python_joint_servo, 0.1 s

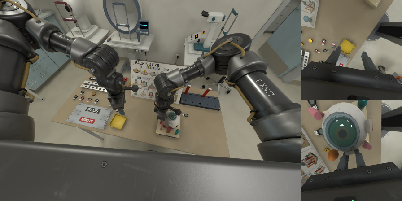R joints 92 0 -119 111 -64 -7 -63, 388 -44 984, -1 -3 -100, -99 14 0, 22. L joints 105 25 -112 135 -70 0 116, 378 175 1098, -1 0 -100, -99 -15 1, 63. Torso joints 898. Base. Camera 120 5 1581, 54 4 -84, 7 -100 0
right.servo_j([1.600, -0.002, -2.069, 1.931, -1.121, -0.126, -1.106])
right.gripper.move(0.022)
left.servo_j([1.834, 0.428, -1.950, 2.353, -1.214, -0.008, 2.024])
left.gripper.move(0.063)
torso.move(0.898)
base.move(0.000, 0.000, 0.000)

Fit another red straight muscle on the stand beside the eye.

right.servo_j([1.598, -0.003, -2.070, 1.929, -1.120, -0.127, -1.108])
right.gripper.move(0.037)
left.gripper.move(0.064)
